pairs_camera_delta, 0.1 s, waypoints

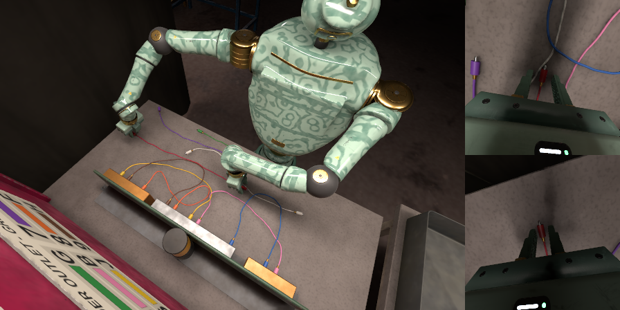R -476 -107 1015, -26 39 88, 52 -71 47, 24. L 43 134 891, 20 60 77, -42 77 -48, 38. Base. Camera 842, 4 -52 -85

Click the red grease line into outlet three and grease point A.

R: position x=+0 y=+1 z=+1 rotation rx=+0.1 ry=+0.2 rz=+0.2 grip=-24 | L: position x=+0 y=+0 z=+0 rotation rx=+0.4 ry=-0.2 rz=-0.4 grip=-38 | base forward=+0 left=+0 turn_left=+0.0
